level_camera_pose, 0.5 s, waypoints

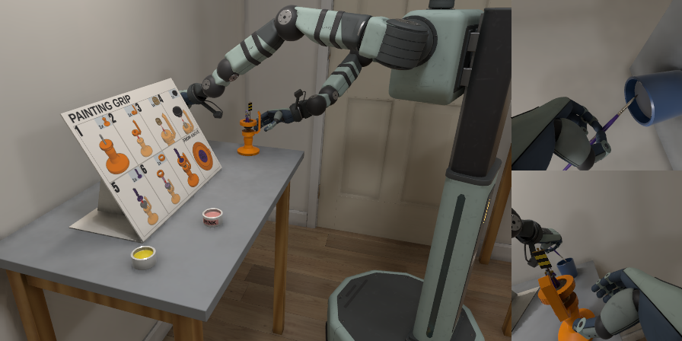R 19 379 1253, -69 44 -58, -64 2 77, 46, tips 13 10 105, 17 68 106, 3 68 105, -11 69 102. L -282 334 1235, -74 66 -15, 34 17 -93, 0, tips 15 -31 91, 16 -44 92, 6 -38 53, -9 -36 47. Base. Camera 1258, 0 40 92, 100 0 0
R505595563431544442436502577046t500500500i500500500m500500500r500500500 L429584559426566485534517407000t500500500i500500500m500500500r500500500 B500500500

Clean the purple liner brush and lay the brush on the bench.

Rm500501500 L429577558426566485534517407000t500490495i503513490
